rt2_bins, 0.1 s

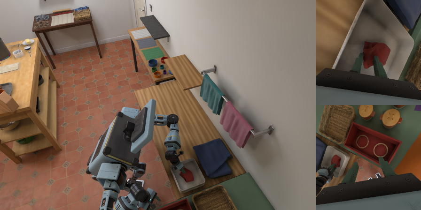R 373 -380 1034, 43 -1 -90, -38 -91 -17, 60. L 523 -30 804, 46 -10 -88, 61 -69 39, 30. Base. Camera 500 -757 2349, -13 67 -73, 99 15 -4

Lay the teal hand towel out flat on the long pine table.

0 128 128 128 128 128 128 116 128 128 128 128 128 128 185 128 128 128
